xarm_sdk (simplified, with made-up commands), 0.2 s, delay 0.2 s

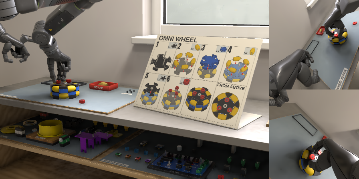R 443 -55 83, -1 -1 -100, 99 13 -1, 31, tips 15 24 124, 24 69 125, 7 70 125, -10 40 66, -21 39 59. L 423 154 135, -1 0 -100, -87 49 0, 14, tips 17 -27 106, 17 -67 108, 6 -44 74, -10 -40 66, -21 -39 60. Base. Camera -662 -1024 361, 86 47 -22, 48 -88 -1
right.set_servo_cartesian([443.1, -54.8, 82.8, -179.5, 0.5, 97.6])
right.set_gripper_position(272)
right.move_thumb(14.9, 23.9, 124.3)
right.move_index(23.7, 69.4, 125.0)
right.move_middle(6.7, 69.8, 125.5)
right.move_ring(-10.0, 39.9, 66.0)
right.move_little(-21.5, 38.7, 59.3)
left.set_servo_cartesian([422.8, 154.1, 135.3, 179.7, -0.2, -119.6])
left.set_gripper_position(122)
left.move_thumb(17.4, -26.6, 106.4)
left.move_index(17.1, -67.2, 108.2)
left.move_middle(6.4, -43.5, 73.7)
left.move_ring(-9.9, -40.3, 65.8)
left.move_little(-21.5, -38.8, 59.6)
base.move(0.0, 0.0, 0.0)

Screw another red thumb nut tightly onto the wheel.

right.set_servo_cartesian([445.1, -56.6, 81.1, -180.1, 0.0, 134.0])
right.set_gripper_position(273)
right.move_thumb(15.1, 24.4, 124.3)
right.move_index(23.7, 68.6, 125.0)
right.move_middle(6.2, 69.5, 125.0)
right.move_ring(-10.0, 40.0, 66.1)
right.move_little(-21.3, 38.7, 59.3)
left.set_servo_cartesian([423.2, 153.4, 135.3, 179.7, -0.2, -119.6])
left.set_gripper_position(119)
left.move_thumb(17.3, -26.7, 106.3)
left.move_index(17.0, -67.1, 108.1)
left.move_middle(6.4, -43.6, 73.8)
left.move_ring(-9.9, -40.4, 65.9)
left.move_little(-21.2, -38.7, 59.6)
base.move(-0.1, -0.1, 0.0)
